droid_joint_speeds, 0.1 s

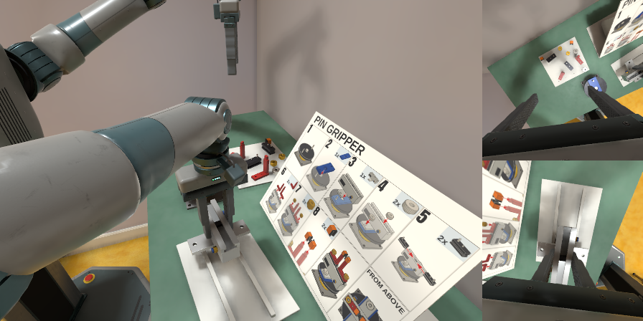R joints 97 25 -103 101 -85 79 -42, 593 -79 87, 0 0 -100, -90 -44 0, 40. L joints 125 45 -109 88 114 -98 41, 618 329 340, 0 0 -100, 0 -100 0, 128. Torso joints 671. Base. Camera 666 -472 519, -4 84 -55, 100 2 -3

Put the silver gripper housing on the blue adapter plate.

[0.11, -0.37, 0.14, -0.06, 0.15, 0.06, 0.46, 1.00, 0.00, -0.01, 0.00, 0.00, 0.00, 0.00, 0.00, 0.00, 0.000, 0.000, 0.000, 0.00]
